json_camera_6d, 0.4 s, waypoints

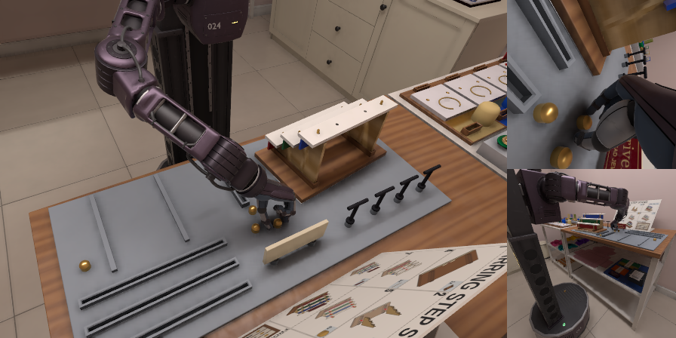R 51 108 707, 13 90 41, 87 -31 39, 16, tips 13 19 105, 13 59 106, 6 36 63, -8 34 55, -18 32 50. Base. Camera 1399, 8 -69 -72
{"arm": {"position": [0.051, 0.108, 0.707], "rotation": [-0.477, -0.303, 0.825, 0.869, -0.306, 0.389], "gripper": 0.016, "thumb": [0.013, 0.019, 0.105], "index": [0.013, 0.059, 0.106], "middle": [0.006, 0.036, 0.063], "ring": [-0.008, 0.034, 0.055], "little": [-0.018, 0.032, 0.050]}, "base": [0.000, 0.000, 0.000]}

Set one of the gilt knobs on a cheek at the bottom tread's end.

{"arm": {"position": [0.051, 0.111, 0.710], "rotation": [-0.477, -0.303, 0.825, 0.869, -0.305, 0.390], "gripper": 0.004, "thumb": [0.013, 0.027, 0.105], "index": [0.013, 0.050, 0.106], "middle": [0.006, 0.036, 0.062], "ring": [-0.009, 0.034, 0.055], "little": [-0.018, 0.032, 0.050]}, "base": [0.000, 0.000, 0.000]}
